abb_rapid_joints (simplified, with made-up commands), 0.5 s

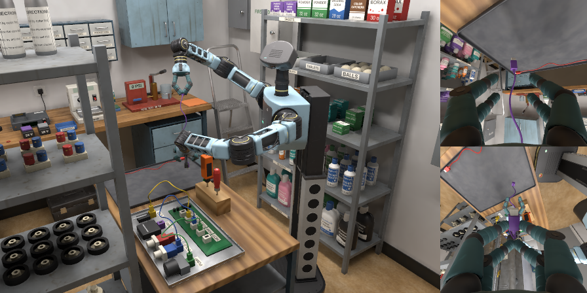R joints 123 26 -90 62 -50 99 46, 512 -86 447, 0 42 -91, -100 0 0, 12, tips 19 -13 131, 19 15 131, -19 6 130, -19 -5 130. L joints 86 42 -94 92 -56 50 35, 510 24 159, 0 -73 -68, 100 0 0, 48, tips 18 32 131, 19 -32 131, -19 -32 131, -19 32 131. Torso joints 735. Base. Camera 466 1571 884, -7 -91 -40, -100 9 -2
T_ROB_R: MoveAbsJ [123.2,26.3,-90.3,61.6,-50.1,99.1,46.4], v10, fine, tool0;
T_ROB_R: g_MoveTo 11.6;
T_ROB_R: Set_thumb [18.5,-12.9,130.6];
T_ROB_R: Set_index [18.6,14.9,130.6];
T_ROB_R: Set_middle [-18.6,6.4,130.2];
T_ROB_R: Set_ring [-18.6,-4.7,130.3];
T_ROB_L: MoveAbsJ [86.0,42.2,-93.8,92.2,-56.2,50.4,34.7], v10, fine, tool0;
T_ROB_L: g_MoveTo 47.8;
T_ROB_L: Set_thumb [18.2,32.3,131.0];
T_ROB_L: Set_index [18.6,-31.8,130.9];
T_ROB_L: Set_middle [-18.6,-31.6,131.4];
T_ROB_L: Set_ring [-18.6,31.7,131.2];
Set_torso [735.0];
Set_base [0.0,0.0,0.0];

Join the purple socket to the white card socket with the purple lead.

T_ROB_R: g_MoveTo 0.0;
T_ROB_R: Set_thumb [18.5,-2.3,126.8];
T_ROB_R: Set_index [18.6,-1.3,124.5];
T_ROB_R: Set_middle [-18.6,-7.7,123.1];
T_ROB_R: Set_ring [-18.6,9.4,123.0];
T_ROB_L: MoveAbsJ [86.7,40.4,-94.8,91.2,-57.3,50.6,36.3], v20, fine, tool0;
T_ROB_L: g_MoveTo 39.5;
T_ROB_L: Set_thumb [18.2,28.3,131.0];
T_ROB_L: Set_index [18.6,-26.8,129.9];
T_ROB_L: Set_middle [-18.6,-25.6,130.4];
T_ROB_L: Set_ring [-18.6,25.7,130.2];
Set_base [0.0,0.1,0.0];
